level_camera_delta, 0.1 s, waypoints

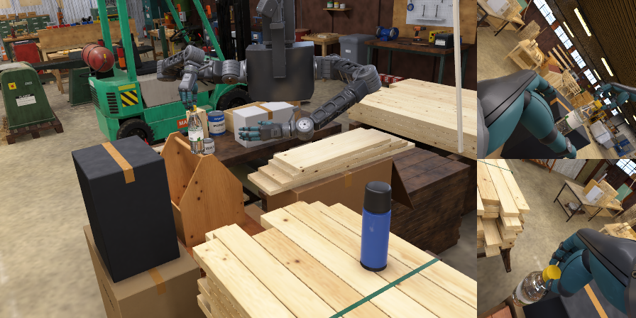R -240 507 1742, 1 100 1, -36 1 -93, 23, tips 16 25 124, 25 63 125, 7 62 125, -10 43 55. L 6 584 1639, -73 5 68, 69 1 73, 96, tips 15 12 123, 21 -102 125, 4 -106 125, -13 -107 122. Base. Camera 2090, -3 40 91, 100 8 0

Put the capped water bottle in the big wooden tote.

R500498500500501501484t503529490i497483494m499488494r500500500 L500500499500500500500t500500500i500496498m500501500 B433446406
